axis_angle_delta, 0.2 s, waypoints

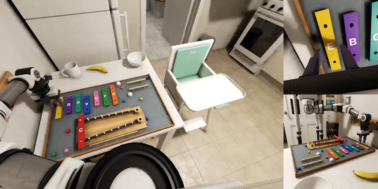R 699 417 57, -1 0 -100, 17 -99 0, 43. Base. Camera 244 -11 645, 61 -9 -79, -14 -99 0

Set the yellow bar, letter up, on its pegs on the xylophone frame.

position: 0.2 0.0 -1.5
base: 0.0 0.0 0.0
